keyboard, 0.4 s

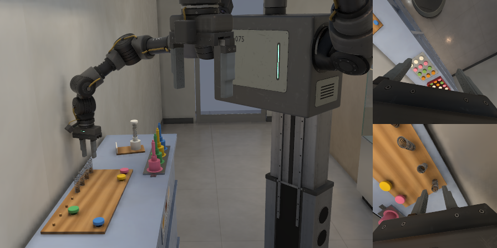R -416 565 1539, 0 100 0, -93 0 37, 36. L 22 132 693, 0 100 0, 66 0 -75, 110. Base. Camera 657, -1 28 96, 100 3 0

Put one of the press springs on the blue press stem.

R> f16
